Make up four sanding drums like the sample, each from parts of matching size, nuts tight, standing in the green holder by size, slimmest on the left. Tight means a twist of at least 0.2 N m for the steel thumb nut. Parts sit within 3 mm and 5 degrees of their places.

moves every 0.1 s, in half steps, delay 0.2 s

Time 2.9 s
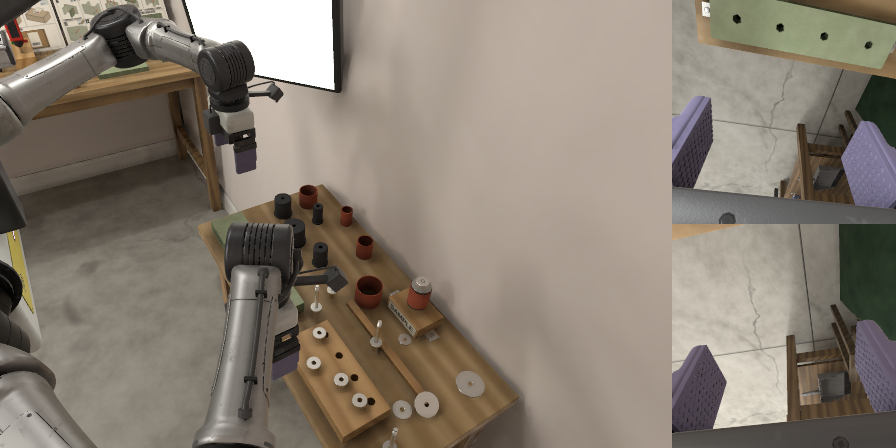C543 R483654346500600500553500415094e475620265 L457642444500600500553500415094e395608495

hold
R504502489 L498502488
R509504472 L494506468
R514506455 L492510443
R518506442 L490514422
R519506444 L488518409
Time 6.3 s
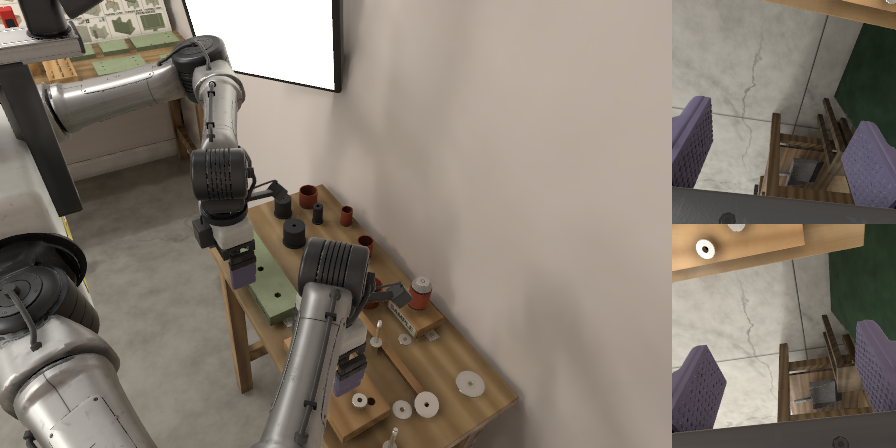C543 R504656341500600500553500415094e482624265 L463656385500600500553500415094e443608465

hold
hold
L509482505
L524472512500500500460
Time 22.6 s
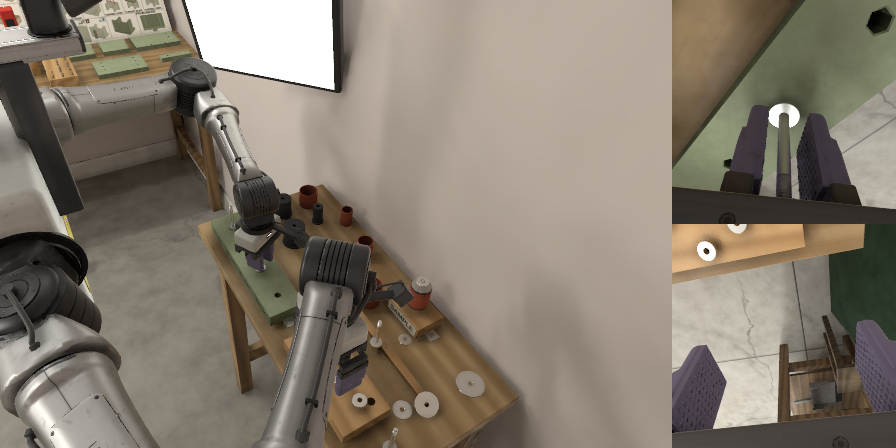C543 R505656342500600500553500415094e482623264 L468702429500600500452500412024e426634496

L500432502
Re500502500 L503410506e495440507
L512418524500500500515
L528452558
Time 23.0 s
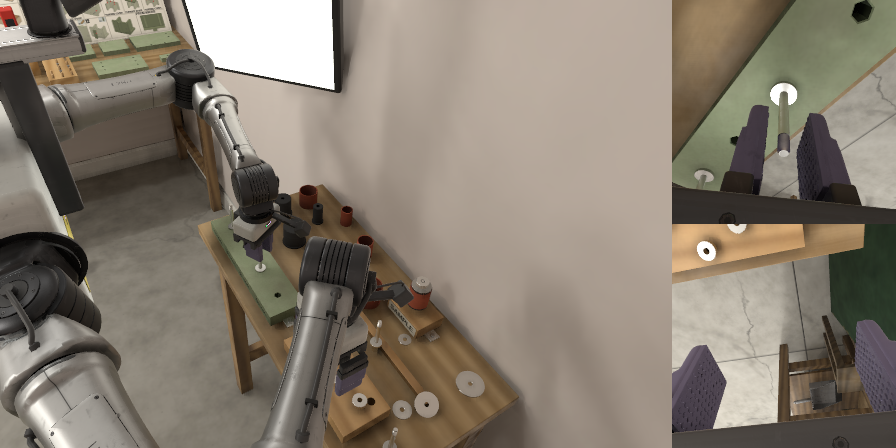C543 R505656342500600500553500415094e482623264 L468692429500600500452500412024e425630496

L541492584
L547518593
L547530593
L549534593
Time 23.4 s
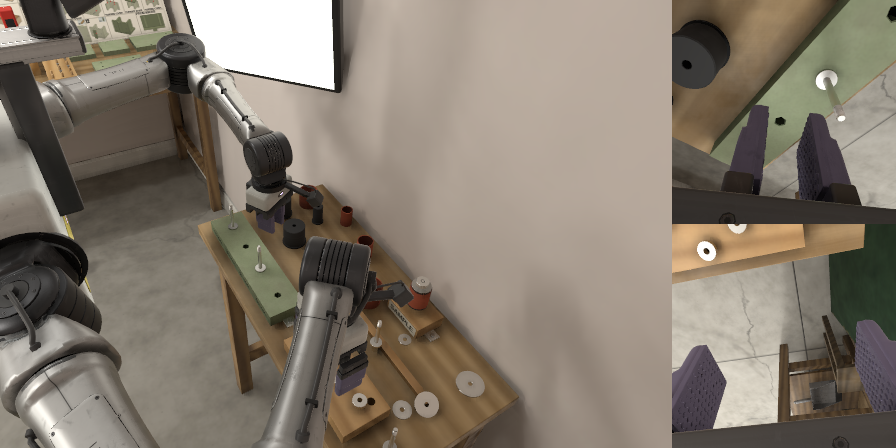C543 R505656342500600500553500415094e482623264 L476685445500600500452500412033e420624502

L547534595e490516510
L547534595e493512505
L546532589
L543530582
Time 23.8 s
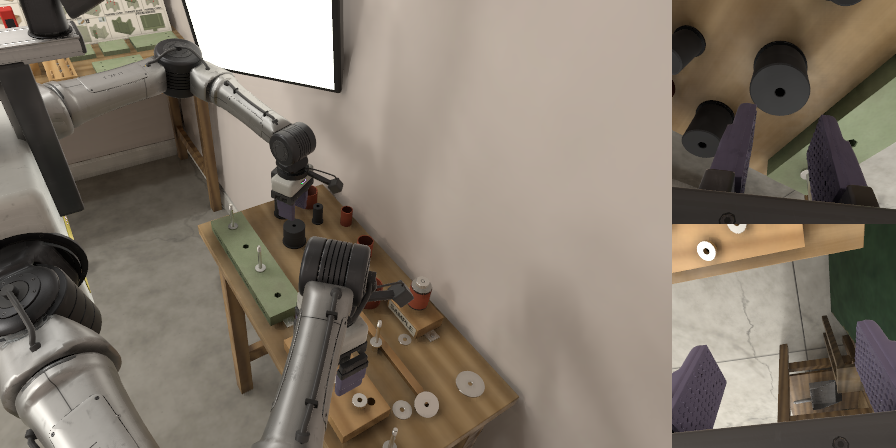C543 R505656342500600500553500415094e482623264 L485691462500600500452500412039e417628504

L536524569
L527518552
L518512531
hold
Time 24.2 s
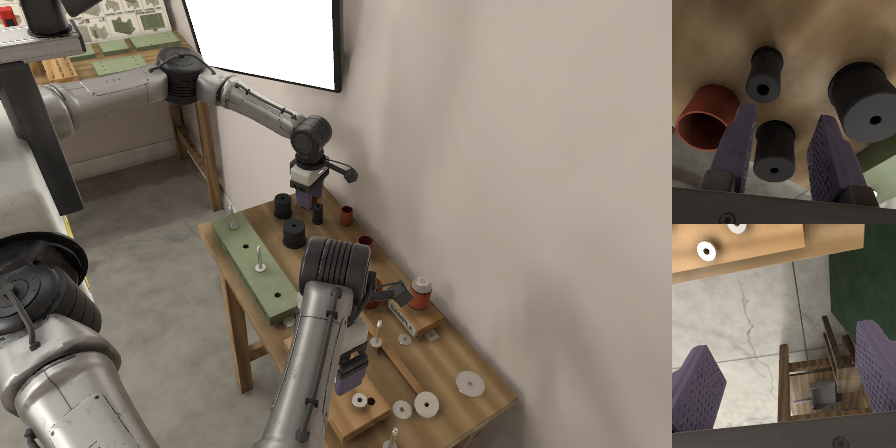C543 R505656342500600500553500415094e482623264 L493696478499600500452499412039e418632504

L502502502
hold
hold
L511510494
L520522488
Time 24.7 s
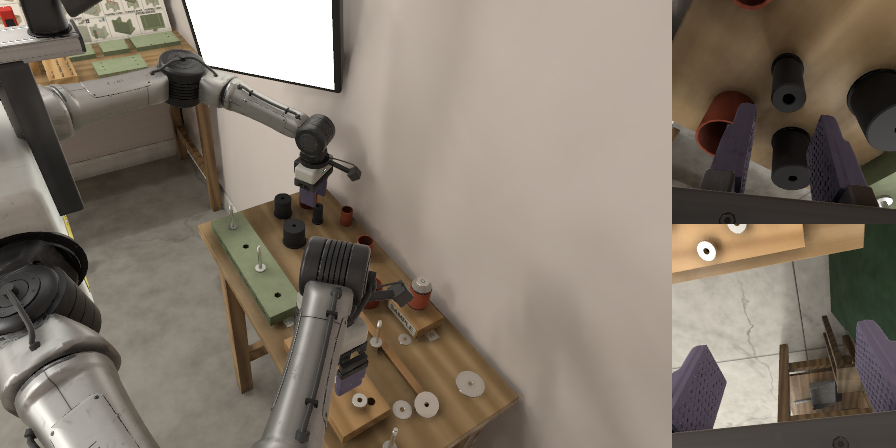C543 R505656342500600500553500415094e482623264 L495698481500600500452500412039e418633503

L518534489
L509540492
L502536498
L500526500
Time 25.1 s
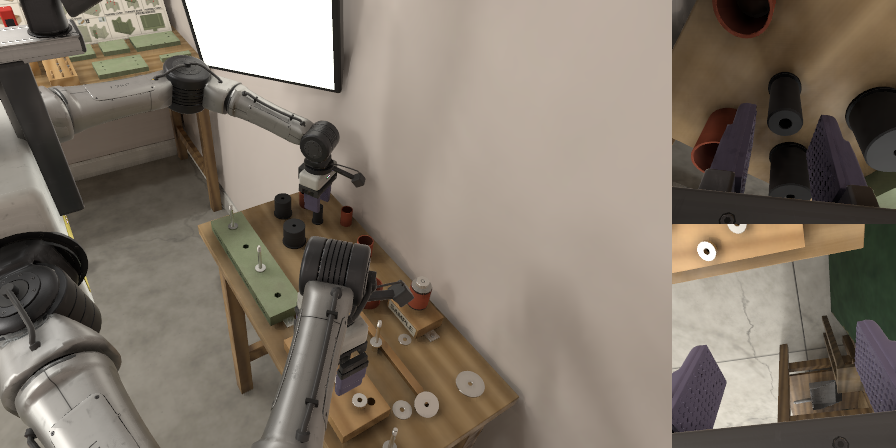C543 R505655342500600500553500415094e482623264 L498702479500600500452500412039e421636500

L502512502
hold
hold
L498500500500500500479
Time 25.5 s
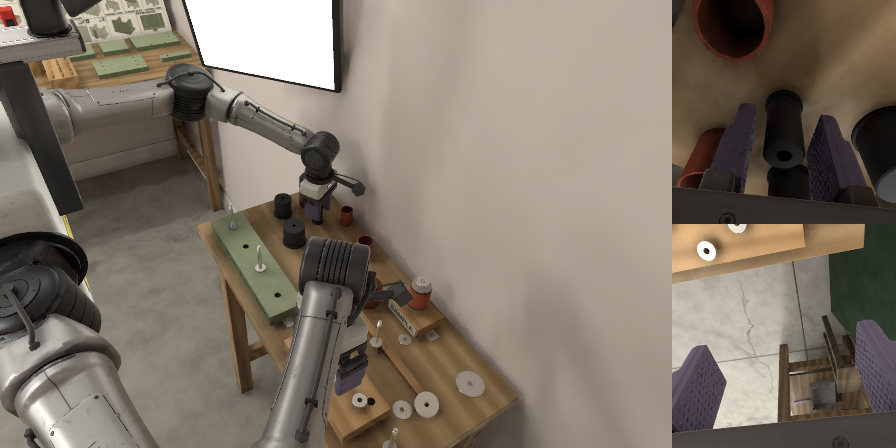C543 R505656342500600500553500415094e482623264 L498707479500600500452500412039e422639499

hold
hold
hold
hold
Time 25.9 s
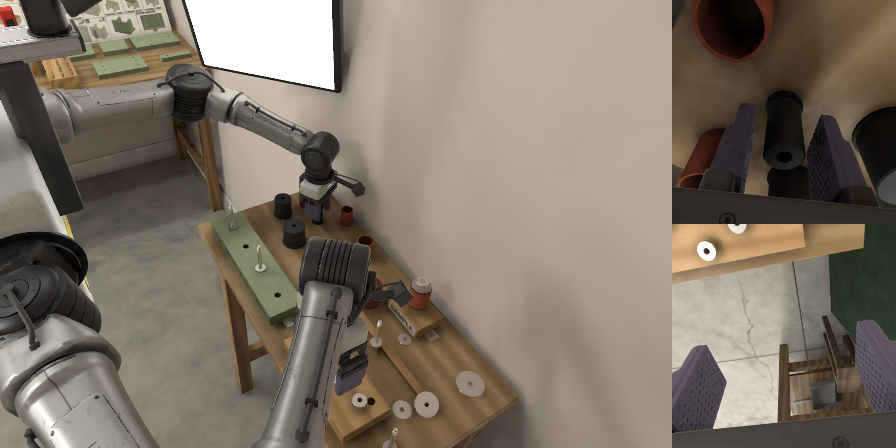C543 R505656342500600500553500415094e482623264 L498707479500600500452500412039e422639499

hold
hold
L500500500500500500494
hold
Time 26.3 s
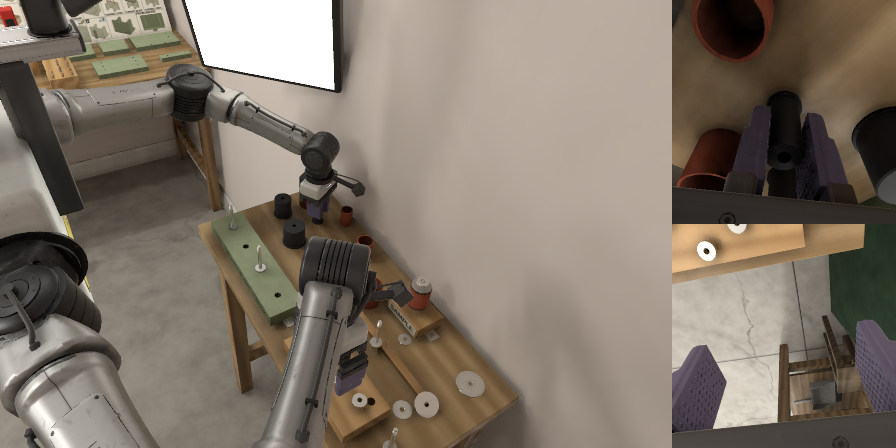C543 R505656342500600500553500415094e482623264 L498707479500600500452500412021e422639499

hold
L498474498500500500506e497478507
L491446497
L474422492
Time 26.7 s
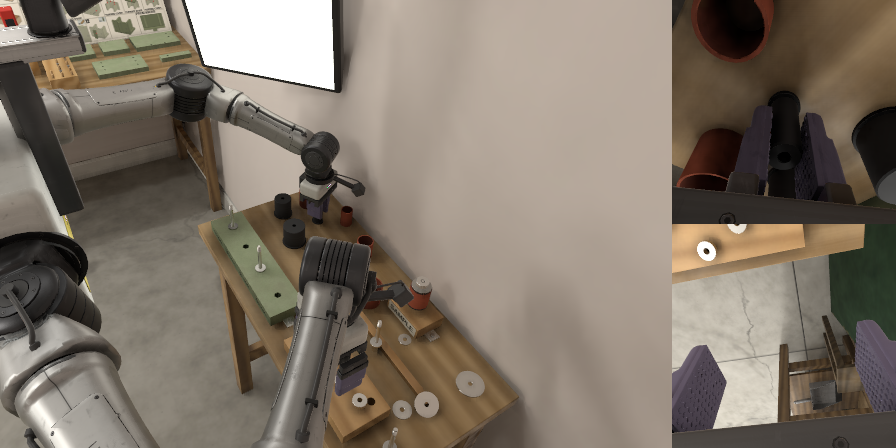C543 R505656342500600500553500415094e482623264 L498707479500600500452500412020e422639499

L451414484
L427424476
L412438471e441456545
L403450466e440460541
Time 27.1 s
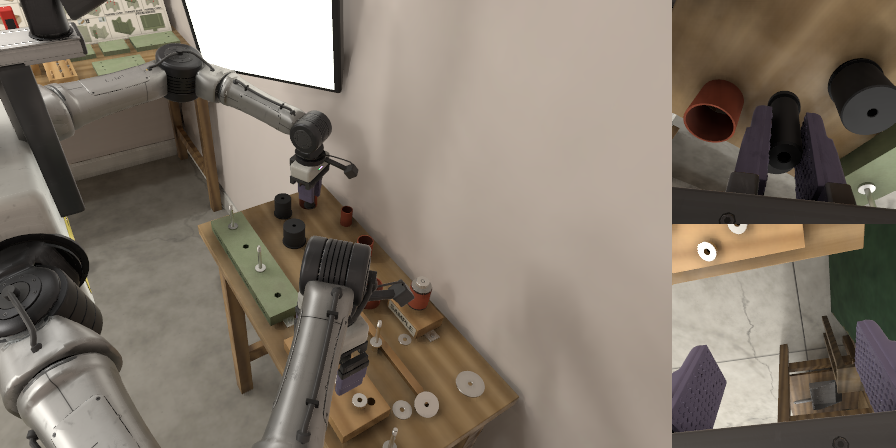C543 R505655342500600500553500415094e482624265 L491691477501600500452501412020e417630504

L400456465e439466537
L398468465e441476533
L396472463e444482528
L400482465e449486523
